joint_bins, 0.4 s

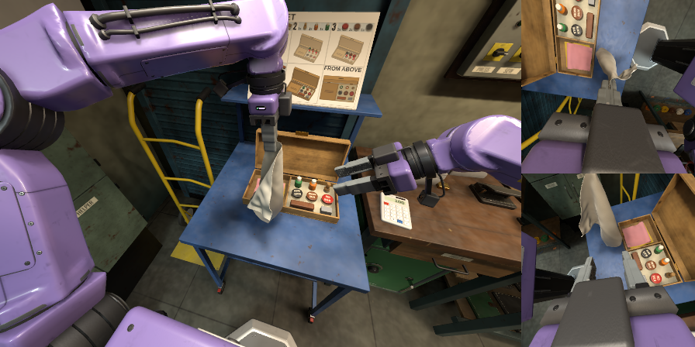R joints 146 55 51 113 -6 -60 -36, 449 -81 1123, 6 77 -64, 100 -8 0, 50. L joints 151 23 54 85 3 -109 -9, 464 92 1178, 0 -10 -99, -100 -2 0, 2. Torso joints 692. Base. Camera 130 22 1412, 69 20 -69, 27 -96 0

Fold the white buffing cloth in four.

92 160 125 145 126 157 72 136 128 128 128 128 128 128 128 5 128 128 128 128
